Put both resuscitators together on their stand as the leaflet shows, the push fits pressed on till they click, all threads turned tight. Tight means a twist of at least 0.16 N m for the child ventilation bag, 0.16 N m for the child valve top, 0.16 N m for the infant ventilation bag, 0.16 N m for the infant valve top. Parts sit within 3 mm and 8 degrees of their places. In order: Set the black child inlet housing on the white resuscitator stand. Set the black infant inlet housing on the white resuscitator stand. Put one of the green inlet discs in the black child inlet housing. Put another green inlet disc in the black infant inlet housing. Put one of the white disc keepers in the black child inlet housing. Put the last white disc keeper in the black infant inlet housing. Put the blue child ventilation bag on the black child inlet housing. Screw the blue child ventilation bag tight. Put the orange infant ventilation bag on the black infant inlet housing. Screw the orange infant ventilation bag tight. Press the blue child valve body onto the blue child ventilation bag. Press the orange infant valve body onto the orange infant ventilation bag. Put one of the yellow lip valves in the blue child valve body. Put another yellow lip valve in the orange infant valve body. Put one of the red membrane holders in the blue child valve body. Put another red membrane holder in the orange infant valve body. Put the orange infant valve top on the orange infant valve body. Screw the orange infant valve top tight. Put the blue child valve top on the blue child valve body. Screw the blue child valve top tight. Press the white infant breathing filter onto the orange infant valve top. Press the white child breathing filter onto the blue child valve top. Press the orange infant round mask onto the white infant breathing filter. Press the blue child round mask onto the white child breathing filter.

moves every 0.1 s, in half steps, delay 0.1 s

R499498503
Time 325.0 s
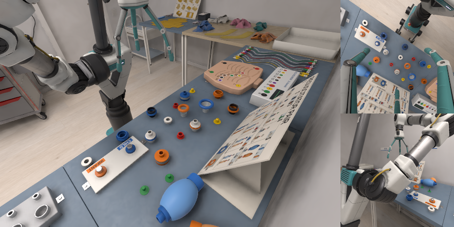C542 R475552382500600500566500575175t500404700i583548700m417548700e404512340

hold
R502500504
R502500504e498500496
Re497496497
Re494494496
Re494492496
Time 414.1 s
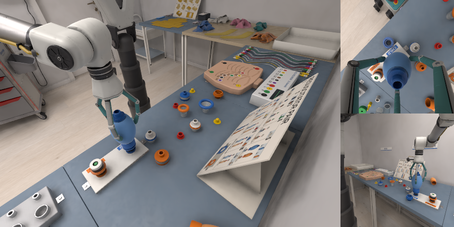C542 R453598347500600500590500456079t500455699i540523699m459523699e370495355

R501498502500590500500
R501498502498624501500
R501498502498636501500i484492498
R501500502498640501500e500500500
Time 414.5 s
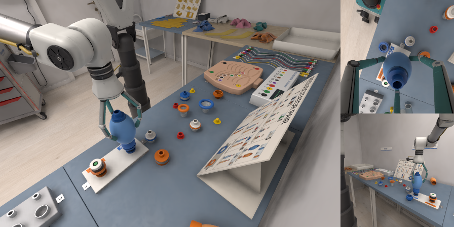C542 R453598347500600500558500419079t500455699i540522699m459523699e370496355

R501500502500640500500
R501498502499640498500
R499498503500640500500
R499498503500642500500
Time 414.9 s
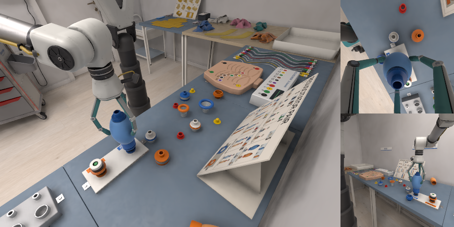C542 R453598347500600500480500402079t500455699i540523699m459523699e370496355

R499500503500642500500e500498500
R499500503498642501500
R500498504498640501500
R500498504500640500500
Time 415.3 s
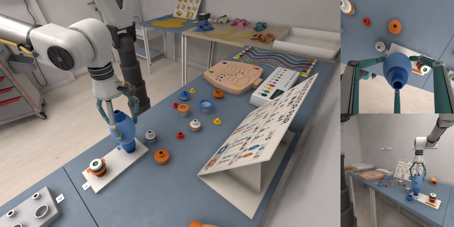C542 R454598347500600500415500448079t500455699i540523699m459523699e370496355

R500500504500640500500i483492497
R499500503500640500500
R500498504500640500500m515489497e498502501
R500498504500640500500
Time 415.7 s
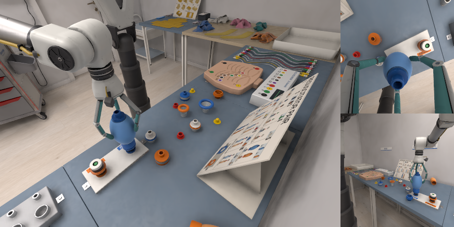C542 R453598346500600500404500527079t500455699i540523699m459524699e370497355

R500498504500642500500
R500498504500642500500
R500498504500642500500e500498500
R501498506500640500500
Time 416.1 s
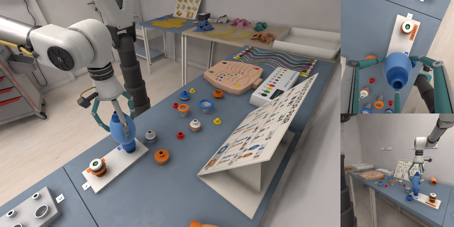C542 R453598346500600500454500589079t500455699i540523699m459523699e370497355

R503498505500640500500
R503498505500640500500
R502498504500640500500i483493498m515490498
R502498504500640500500
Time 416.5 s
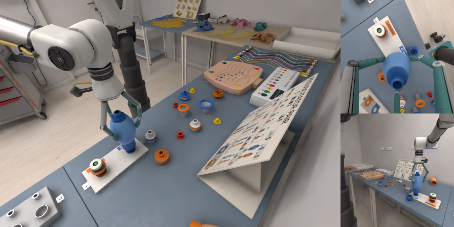C542 R453598347500600500534500594079t500454699i540522699m459523699e370497355

R502498504500640500500e500498500
R503498503499642498500
R503498503499634498500t500510499i488495499m512492499
R502498504500596500500t500503500i496498500m504497500
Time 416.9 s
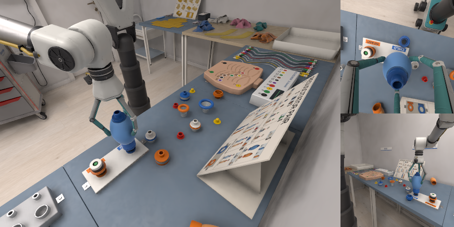C542 R453599347500600500592500539079t500454699i540523699m459523699e370497355

R502498504500546500500t500499500i501500500m500501500
R503498501500478500500t500499500i501501500m499501500
R501498502500422500500t500499500i501501500m498501500
R501498502500388500500t500499500i502502500m498501500
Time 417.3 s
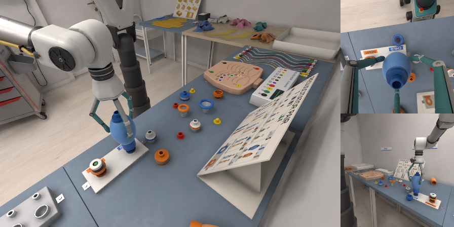C542 R453599347500600500598500520083t500452699i541523699m457524699e370497355

R501498502500374500500t500495500i505503500m495503500e500498500
R502498504500370500500t500494500m497502500
R500498504500370500500t500496500m498502500
R500498504500370500500m500501500
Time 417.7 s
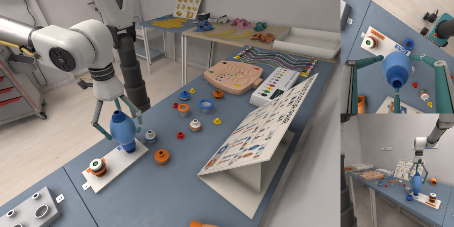C542 R454599347500600500560500580093t500446699i546526699m454526699e370497355

R499498503500370500500
R499496503500370500500e498496501
R499496503500368500500
R499496503499368498500
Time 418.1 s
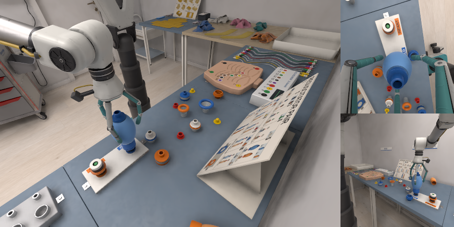C542 R453599347500600500488500599094t500446699i546527699m454527699e370497355

R500498504500370500500
R499498503500370500500
R499498503500370500500t500503500i498499500m502499500e500498500
R501498502500370500500t500505500i496497500m504498500
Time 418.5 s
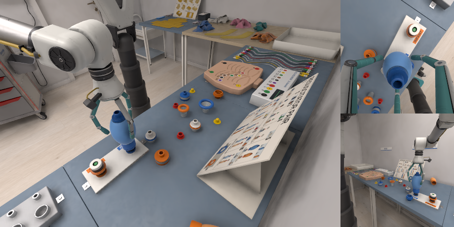C542 R453599347500600500423500563094t500446699i546526699m454527699e370497355

R502496504500376500500t500505500
R500496504500412500500t500505500i496498500m504498500
R500498504500452500500t500505500i495498500m504497500
R499498503t500505500i499500500m504497500
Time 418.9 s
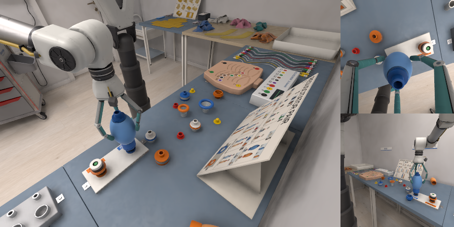C542 R453599347500600500400500505084t500452699i542524699m458524700e370497355

Rt500501500i499499500m501500500
Rt500505499i493495499m507496499
Rt500510499i486491498m514493498
R499498503500522500500t500514498i483489497m518490497
R500498504500558500500i484490498m517491498
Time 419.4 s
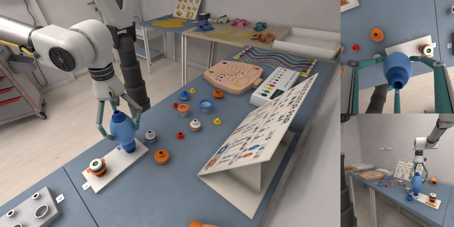C542 R453599347500600500400500501081t500454699i541524699m459523699e370497355

R500498504500594500500e498498501
R499498503500612500500i483491498
R499498503500620500500i482492498m515490498
R500498504500620500500
